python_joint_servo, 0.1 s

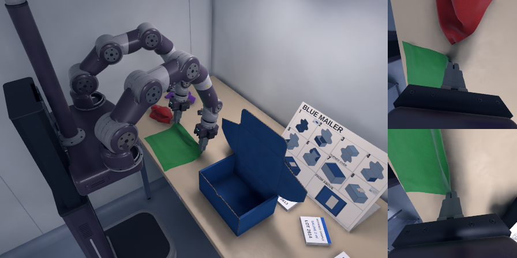R joints -11 49 25 82 4 39 98, 427 -106 51, -24 0 -97, 97 -1 -24, 2. L joints -8 51 19 87 3 37 -85, 427 129 51, -24 0 -97, 97 0 -24, 2. Torso joints 810. Base. Camera -64 -870 951, 38 65 -66, 85 -53 -3
right.servo_j([-0.193, 0.851, 0.431, 1.423, 0.077, 0.678, 1.707])
right.gripper.move(0.002)
left.servo_j([-0.143, 0.892, 0.332, 1.513, 0.058, 0.644, -1.476])
left.gripper.move(0.002)
torso.move(0.810)
base.move(0.000, 0.000, 0.000)

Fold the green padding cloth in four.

right.servo_j([-0.191, 0.852, 0.424, 1.409, 0.068, 0.667, 1.712])
right.gripper.move(0.003)
left.servo_j([-0.142, 0.896, 0.323, 1.496, 0.045, 0.644, -1.465])
left.gripper.move(0.003)
